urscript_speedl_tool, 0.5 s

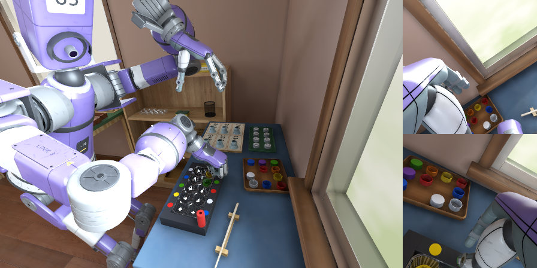R 24 425 496, 6 99 11, 93 -1 -38, 3, tips 15 33 124, 16 60 125, 7 43 74, -10 40 66. L -14 112 485, 0 100 0, -97 0 25, 96, tips 15 12 123, 21 -106 124, 4 -106 125, -13 -107 122. Base. Camera 492, -4 46 89, 100 8 0

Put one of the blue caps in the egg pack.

speedl(in_tool([0.044, 0.222, 0.007, -0.07, 0.46, 0.23]), a=5) # right
rq_move(246) # right
set_thumb([0.000, 0.000, 0.000]) # right
set_index([0.000, -0.001, 0.002]) # right
set_middle([0.000, 0.000, 0.000]) # right
set_ring([0.000, 0.000, 0.000]) # right
speedl(in_tool([0.000, 0.000, 0.000, 0.00, 0.00, 0.00]), a=5) # left
rq_move(0) # left
set_thumb([0.000, 0.000, 0.000]) # left
set_index([0.000, 0.000, 0.000]) # left
set_middle([0.000, 0.000, 0.000]) # left
set_ring([0.000, 0.000, 0.000]) # left
set_base([0.000, 0.000, 0.000])
